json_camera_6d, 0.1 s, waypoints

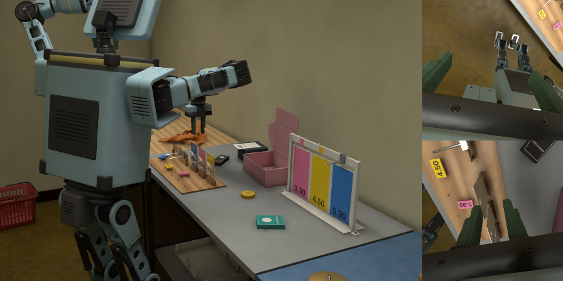R -56 -40 2103, 1 96 27, 91 -12 41, 30. L -455 -410 2047, 0 96 29, 84 15 -52, 110. Base. Camera 747, 0 -96 -28
{"right": {"position": [-0.056, -0.040, 2.103], "rotation": [-0.424, -0.239, 0.874, 0.906, -0.119, 0.407], "gripper": 0.030}, "left": {"position": [-0.455, -0.410, 2.047], "rotation": [0.544, -0.241, 0.804, 0.839, 0.154, -0.521], "gripper": 0.110}, "base": [0.000, 0.000, 0.000]}

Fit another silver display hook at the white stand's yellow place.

{"right": {"position": [-0.100, -0.027, 2.165], "rotation": [-0.418, -0.235, 0.878, 0.909, -0.115, 0.402], "gripper": 0.030}, "left": {"position": [-0.455, -0.410, 2.046], "rotation": [0.543, -0.240, 0.804, 0.839, 0.154, -0.521], "gripper": 0.110}, "base": [0.000, 0.000, 0.000]}
